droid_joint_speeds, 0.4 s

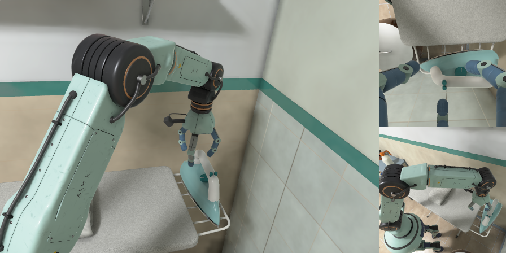R joints 3 23 82 0 68 -16, 534 -29 1091, 1 0 -100, 98 21 1, 75, tips 0 -45 147, 39 22 147, -39 22 146. Torso joints 285. Camera -178 -323 1614, 79 36 -49, 46 -88 10

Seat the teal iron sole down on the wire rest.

[0.00, -0.02, 0.03, 0.00, -0.01, 0.00, 0.48, 0.000, 0.000, 0.000, 0.000, 0.000, 0.000, 0.000, 0.000, 0.000, 0.000]
